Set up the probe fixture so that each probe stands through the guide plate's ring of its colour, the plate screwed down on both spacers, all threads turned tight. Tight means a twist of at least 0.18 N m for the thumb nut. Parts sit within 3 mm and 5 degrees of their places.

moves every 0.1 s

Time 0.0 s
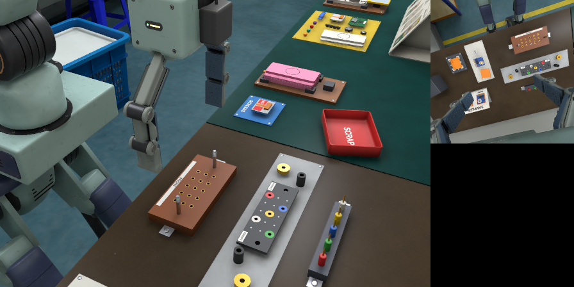C537 R491578360501600500546499589138e429495420

hold
R501502501500499500500
R502505503500496500500
R505510506500492500500
R508515508500488500500
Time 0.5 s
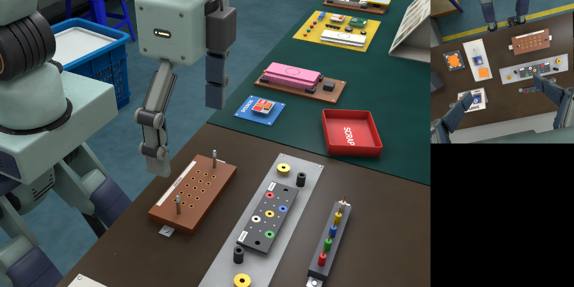C537 R493581362501600501538499592138e429495420

R510519510500485500500
R510522512500483500500
R510522512500482500500
R511522512500482500500
R512522512500482500500
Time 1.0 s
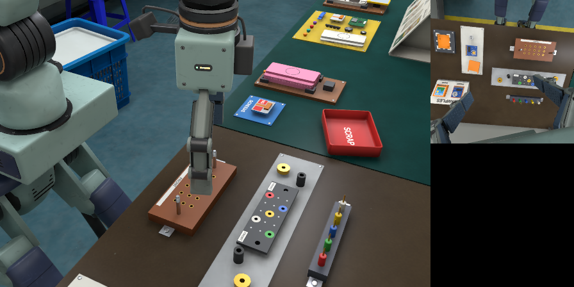C537 R498593368500600501507499600138e432496419

R511522512500483500500
R510522513500483500500
R511522512500483500500
R511521512500483500500
R510521511500484500500
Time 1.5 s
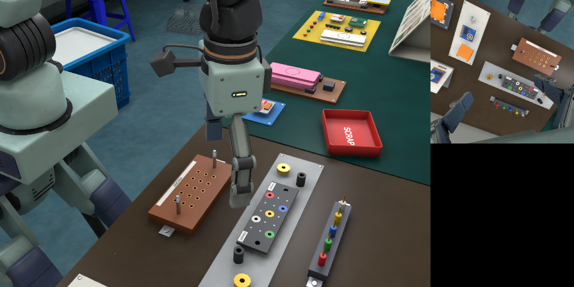C537 R504605375499600500474499597138e438497418

R508516509500487499500
R505510506500492499500
R502505503500496500500
R501502501
hold
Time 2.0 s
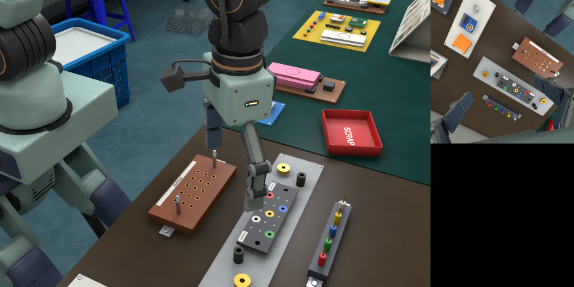C537 R506609377500600500464500593138e440498417

hold
R500500500500500500460
R500502499500497500460
R501505498500494500460
R502511497500490500460
R503515497500486500460
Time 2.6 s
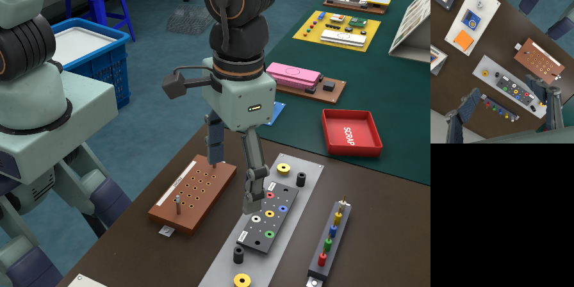C537 R507611376500600500456500590102e441499416

R503517496500484500460
R503518495500483500460
R503519495500482500460
R503519495500482500500
R503519496500482500500
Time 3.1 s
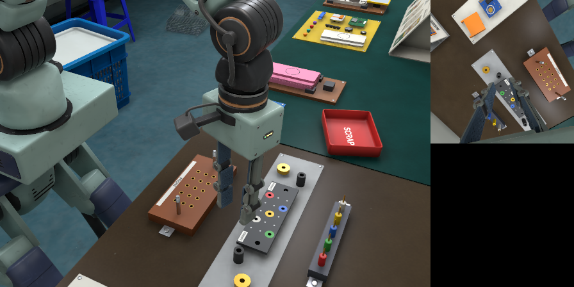C537 R508621374499600500429499571033e446502411

R504521496500482499500
R503523496500483499500
R503524496500484500500
R502520497500488500500
R501514498500493500500
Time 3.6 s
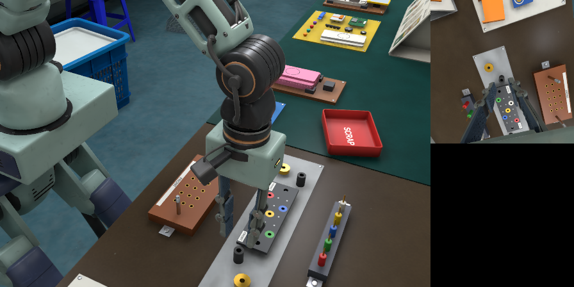C537 R510633372500600500412500547033e452507405

R500506499500497500500
hold
hold
R500500500
R500501500
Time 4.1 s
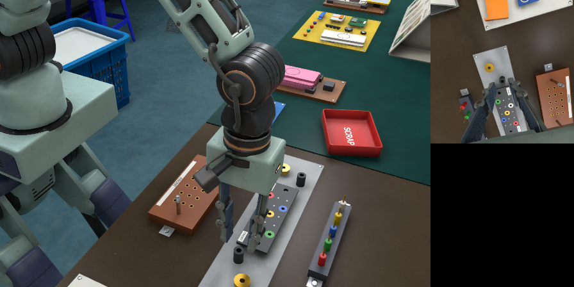C537 R510635371500600500410500544033e453508404

R500506500
R500511500
R500517500
R499520500
R499517500
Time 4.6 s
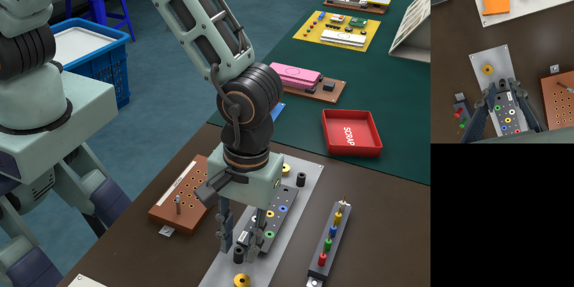C537 R510642371499600500410499544033e456510402

R500511500
R500505500
hold
hold
R500500500500500500467
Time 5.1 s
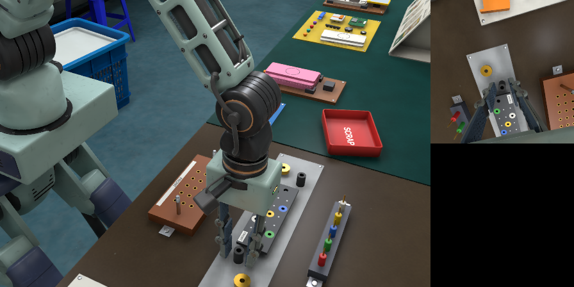C537 R510644371500600500410500544033e457511401

hold
hold
hold
hold
hold
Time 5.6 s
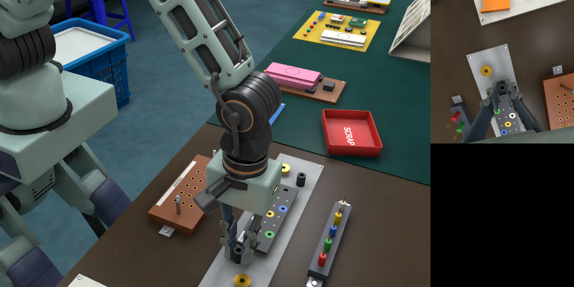C537 R510644371500600500410499544016e457512401

hold
hold
R500493500
R500484500
R496471503
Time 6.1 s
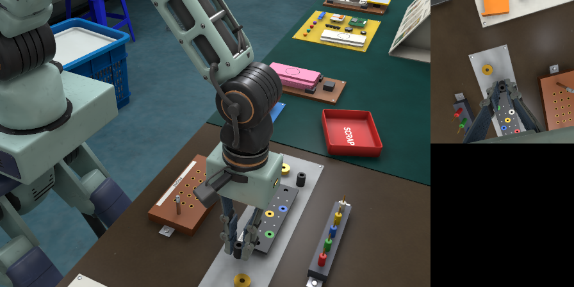C537 R510640371500600500410500544016e456510402

R491462508
R482463516
R473470524500500500500
R467482530
R464493533
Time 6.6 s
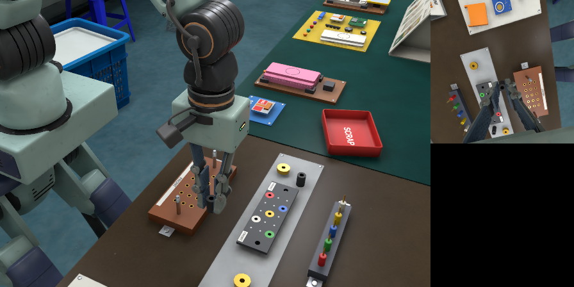C537 R496624383501600499410501544016e439499414

R463501533
R467506529
R477509520
R488510511
R496506505
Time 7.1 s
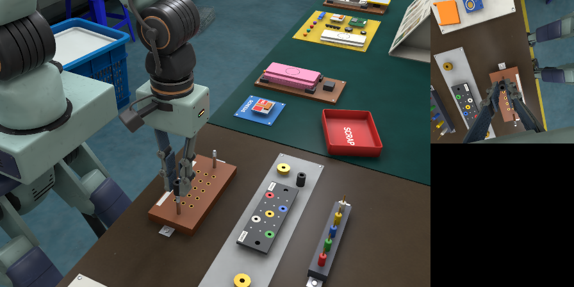C537 R484628394500600500410500544016e429495421

hold
R500500500
hold
hold
R500503500
R499506500
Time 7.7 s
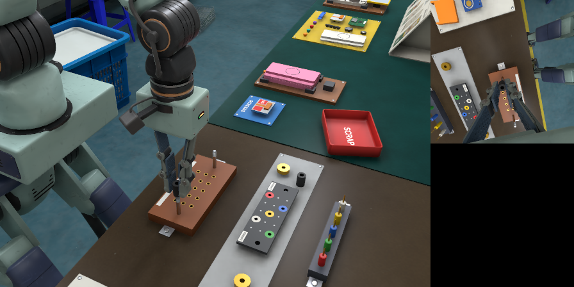C537 R484629394500600500410500544016e430495421

R499507500
R500506500
hold
R500501500
hold
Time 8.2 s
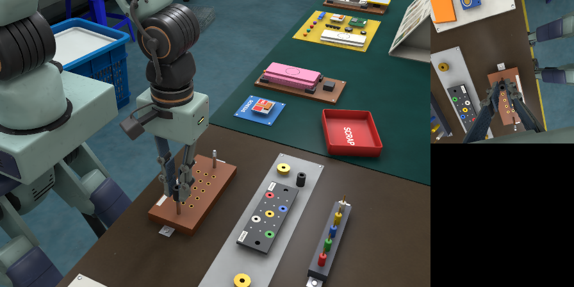C537 R483631394500600500410500544016e431495420

hold
R500506500
R500513500
R500519500
R500520500
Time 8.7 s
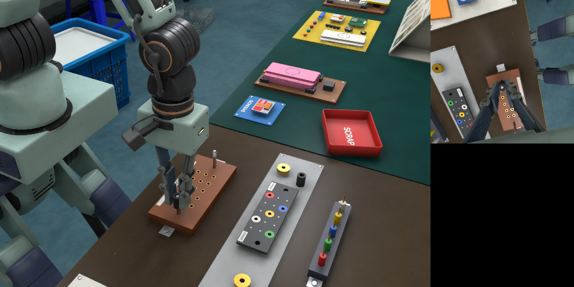C537 R483637394500600500410500544016e435497418

R500516500
R500510500
R500505500
hold
hold
R500501500500500500513
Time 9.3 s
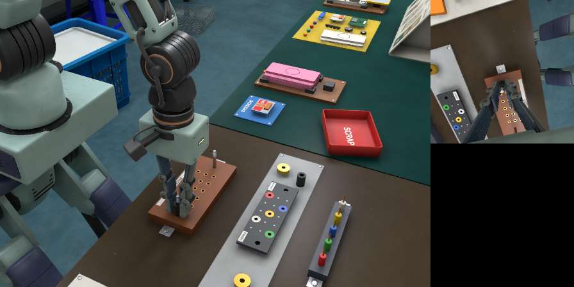C537 R483641394500600500410500544016e439498415

hold
hold
hold
hold
hold
R500494500
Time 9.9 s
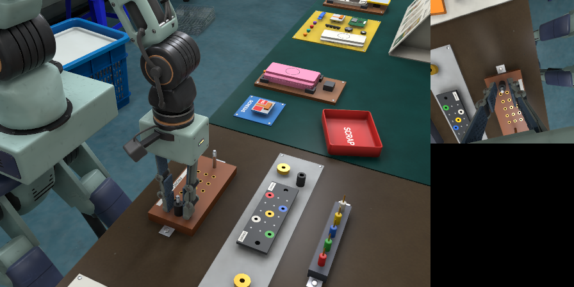C537 R483641394500600500410500544029e439498415

R501486500
R505475501500499500500
R511469504500497500504
R524473510500496500500
R536481515500496500500
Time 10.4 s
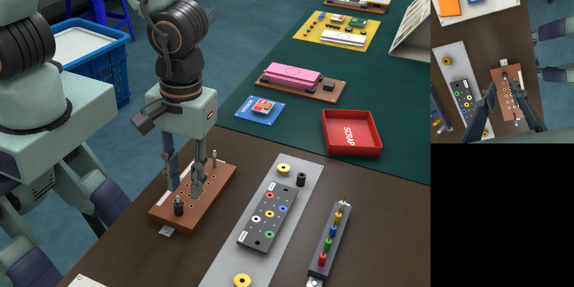C537 R489628397500600500409500541033e433496420

R545490517500497500500
R546496518500497500500
R547499519500497500500
R547500519500497500500e531512501
R547501519500497499500
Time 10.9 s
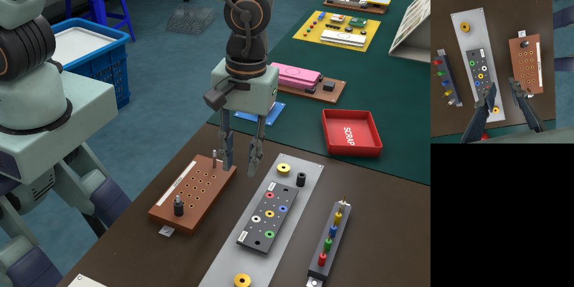C537 R513625407499600500407499536033e447501419

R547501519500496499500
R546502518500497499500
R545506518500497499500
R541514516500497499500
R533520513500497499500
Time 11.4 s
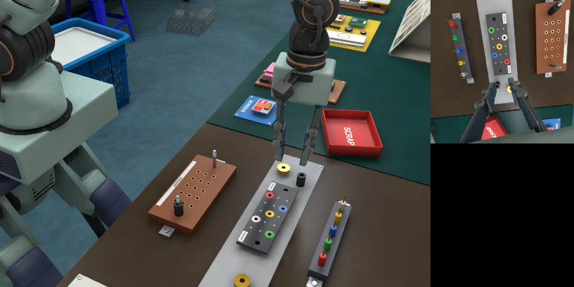C537 R538628417499600499405499530033e465511420

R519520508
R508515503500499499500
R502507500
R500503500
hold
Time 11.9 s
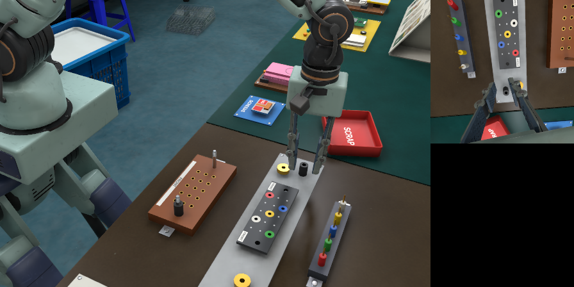C537 R543635419500600500404500528033e471516420

hold
R500499500501502500500
R500500501500505500500
R500500502500510500500
R501500503500515500500
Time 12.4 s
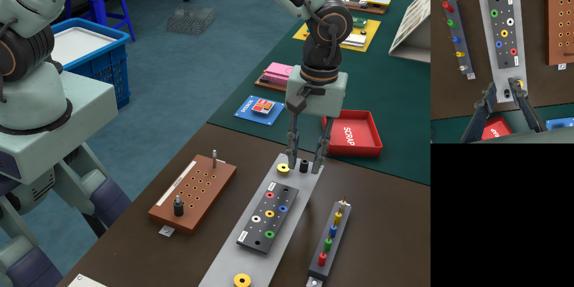C537 R543635419500600500407500536033e471516421

R501500503500518500500
R501500505500518500500
R501500504500518500500
R501500504500519500500
R501500504500519500500
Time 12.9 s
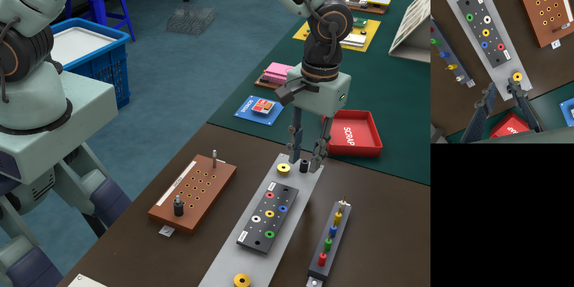C537 R544635421500600500424500565033e471516424

R501500504500518500500
R501500504500518500500
R501500504499518500500
R501500505499518499500
R500500504500518499500
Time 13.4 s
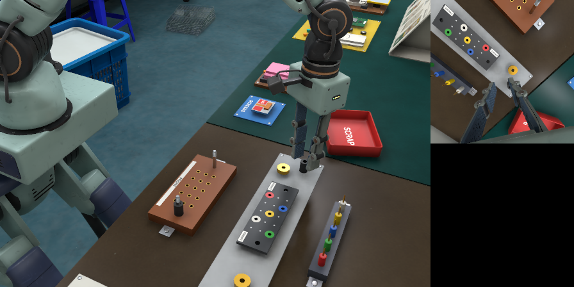C537 R544635424500600500451500587033e472516429

R500500503500518500500
R501500503500517500500
R501500503500512500500
R500500501500507500500
R500500501
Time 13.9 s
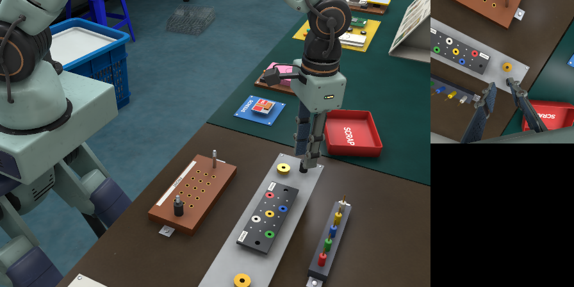C537 R545635425500600500475500597033e472516431

R500500501500501500500
hold
hold
R501500504
R503500509
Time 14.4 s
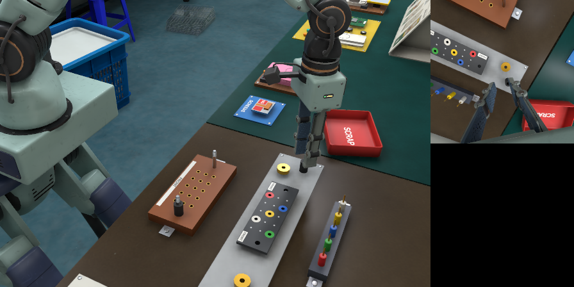C537 R545635427500600500476500597033e472516432

R504500511
R503500510
R502500506
hold
hold
hold
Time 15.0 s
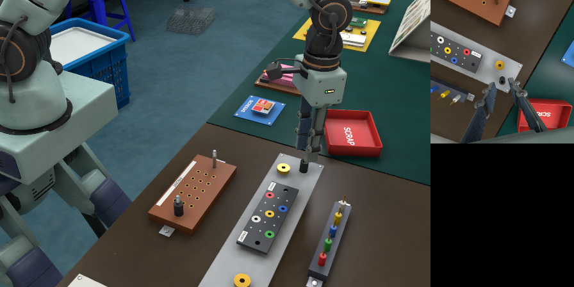C537 R546635430500600500476500597033e473517433

R500505500
R500511500
R500517500
R500519500
R500516500
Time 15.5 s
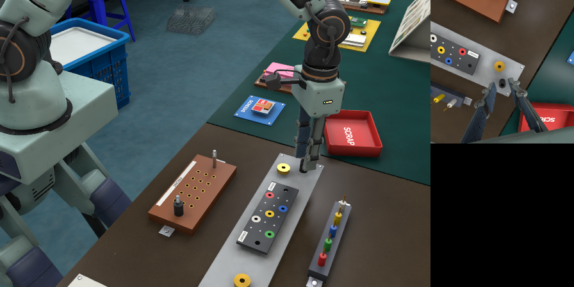C537 R546641430500600500476500597033e476520433

R500511500
R500505500
hold
hold
R500500500500500500467
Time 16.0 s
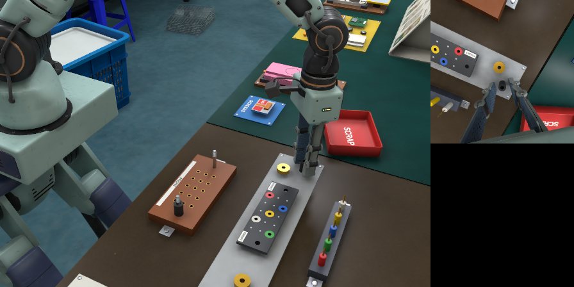C537 R546644430500600500476500597033e477521433

R500500500
hold
hold
hold
hold
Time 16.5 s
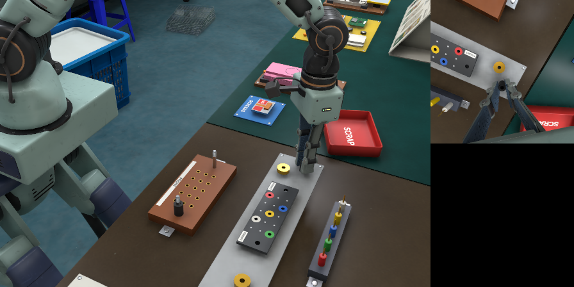C537 R546644430500600500476500597016e477521433

hold
hold
R500493500500499500500
R499485500500496500500
R496475500500491500500e488487501
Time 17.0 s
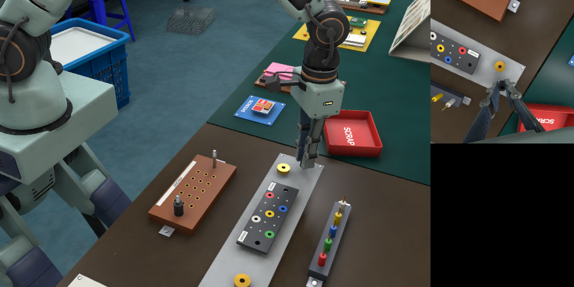C537 R546640430500600500472500596016e475519433

R492469499500486500500
R486468499500483500500
R479473499500482501500
R472480498500482501500
R466486499500482501500
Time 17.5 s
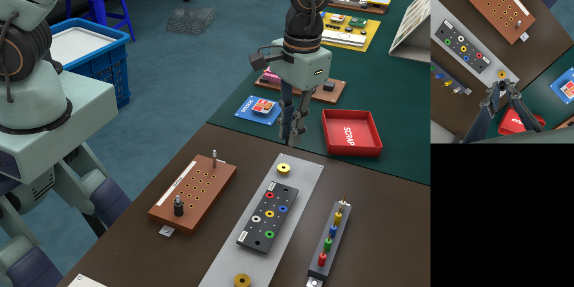C537 R535626429501600500443501582016e463508431

R459492498500482501500
R454496498500482501500
R453499497501482501500
R452501498501482501500
R455504498500482501500
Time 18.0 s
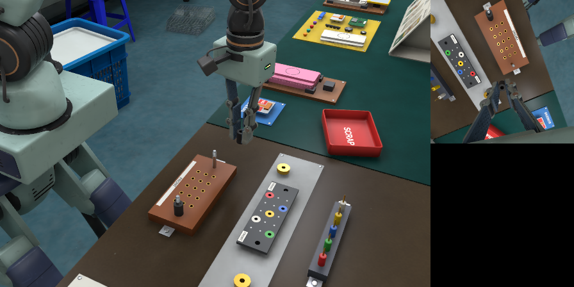C537 R510625428501600500418501558016e444498429

R461506498500484501500
R472508499500488501500
R484509499500493501500
R494506500500497501500
hold
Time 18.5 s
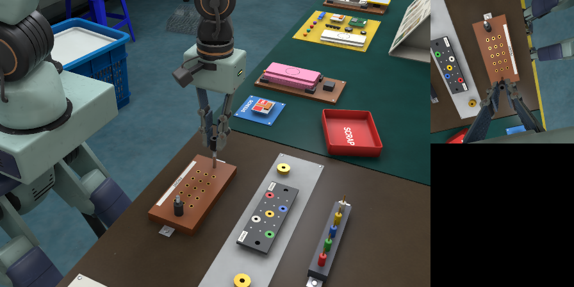C537 R499628427500600500410500544016e437496429

hold
hold
R500503500
R500505500
R500506500
R501505500
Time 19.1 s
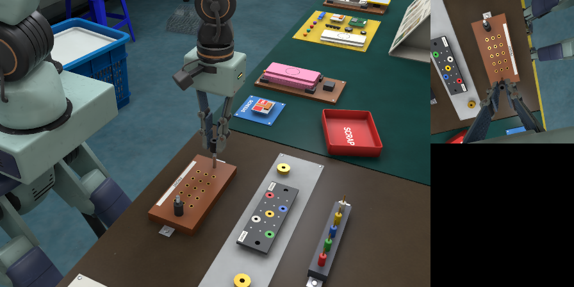C537 R499630427500600500410500544016e439496429

R500503500
R500501500
hold
hold
R500506500
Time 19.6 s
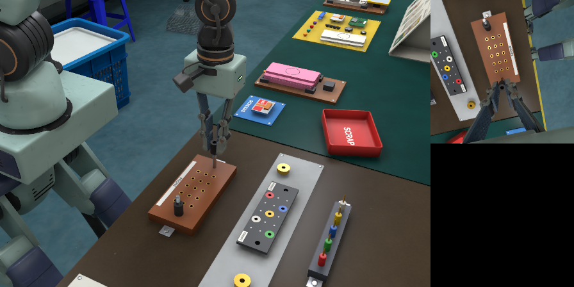C537 R499631427500600500410500544016e440497429

R500513500
R500519500
R500520500
R500516500
R500510500
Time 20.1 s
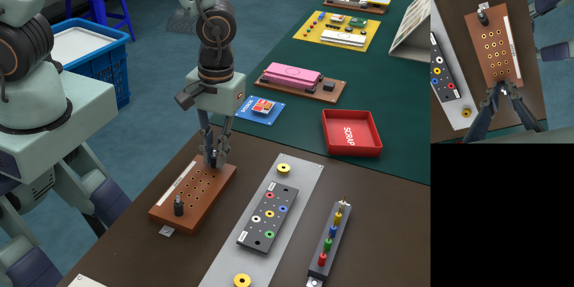C537 R499640427500600500410500544016e447500427

R499505500
hold
hold
R500500500500500500513
hold
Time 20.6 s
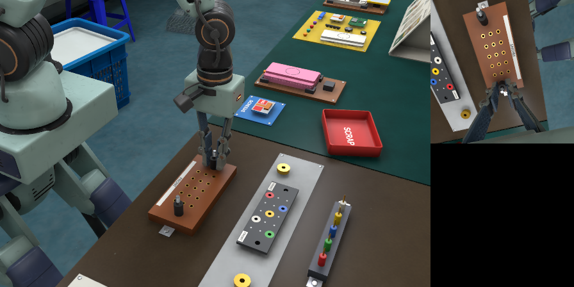C537 R499641427500600500410500544023e447500427

hold
hold
hold
hold
R500493500
R501484499
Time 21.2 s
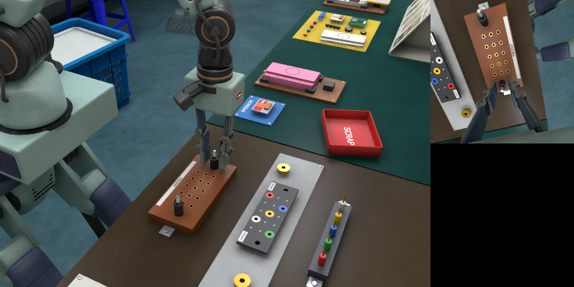C537 R499639427500600500410500544029e447499428

R505473494
R510468486500500500495
R518473474
R526482463
R530492457500500501500
